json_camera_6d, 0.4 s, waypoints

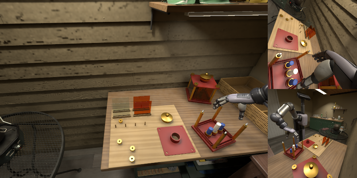R 419 104 541, 0 78 62, -76 -40 51, 81, tips 13 -11 103, 18 89 104, 3 89 106, -10 89 103. Base. Camera 594, 0 -79 -61
{"arm": {"position": [0.419, 0.104, 0.541], "rotation": [-0.649, 0.475, -0.595, -0.761, -0.401, 0.510], "gripper": 0.081, "thumb": [0.013, -0.011, 0.103], "index": [0.018, 0.089, 0.104], "middle": [0.003, 0.089, 0.106], "ring": [-0.010, 0.089, 0.103]}, "base": [0.000, 0.000, 0.000]}

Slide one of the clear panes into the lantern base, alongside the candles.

{"arm": {"position": [0.332, 0.027, 0.603], "rotation": [-0.725, 0.486, -0.488, -0.688, -0.539, 0.486], "gripper": 0.081, "thumb": [0.013, -0.011, 0.103], "index": [0.018, 0.089, 0.104], "middle": [0.003, 0.089, 0.106], "ring": [-0.011, 0.089, 0.102]}, "base": [0.000, 0.000, 0.000]}
